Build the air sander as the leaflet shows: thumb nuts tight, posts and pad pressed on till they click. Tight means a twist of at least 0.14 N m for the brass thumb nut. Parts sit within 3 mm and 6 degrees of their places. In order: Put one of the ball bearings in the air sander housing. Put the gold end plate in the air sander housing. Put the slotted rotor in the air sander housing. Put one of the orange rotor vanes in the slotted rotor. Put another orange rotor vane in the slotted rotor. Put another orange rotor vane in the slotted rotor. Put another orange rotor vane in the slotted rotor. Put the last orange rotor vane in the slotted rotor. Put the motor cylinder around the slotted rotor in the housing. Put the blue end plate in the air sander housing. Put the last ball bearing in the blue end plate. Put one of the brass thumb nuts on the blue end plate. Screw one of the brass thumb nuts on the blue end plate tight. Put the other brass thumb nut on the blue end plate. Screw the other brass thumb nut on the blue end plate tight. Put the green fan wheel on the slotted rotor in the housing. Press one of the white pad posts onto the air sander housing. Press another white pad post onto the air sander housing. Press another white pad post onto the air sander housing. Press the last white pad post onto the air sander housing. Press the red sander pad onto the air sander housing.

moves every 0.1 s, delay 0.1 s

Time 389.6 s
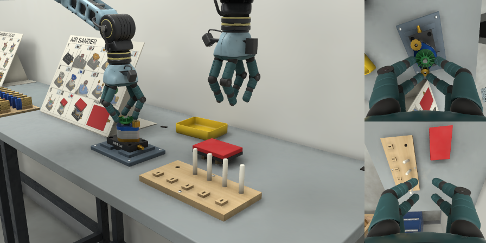C517 R526549451499600499575501566026t518479631i519521631m481521631r481479631e507465383 L460572494501600498412500452034t519525631i519475631m481490627r481510627e402485534

L499501501
L499502500
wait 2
L499496500
L499490500
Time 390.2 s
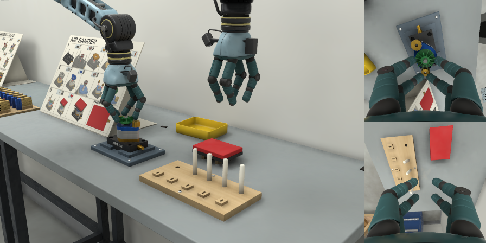C517 R526549451499600499575501566026t518479631i519521631m481521631r481479631e507465383 L460572494501600498412500452034t519525631i519475631m481490627r481510627e402485534

L499486500
L498485500
L498489500
hold
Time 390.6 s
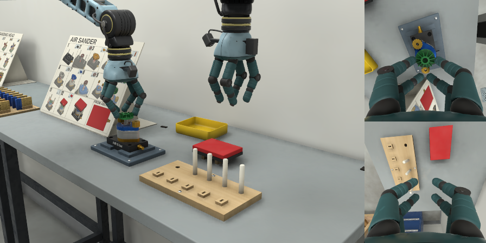C517 R526549451499600499575501566026t518479631i519521631m481521631r481479631e507465383 L460568494501600498412500452034t519525631i519475631m481490627r481510627e402482536

hold
hold
hold
hold
hold
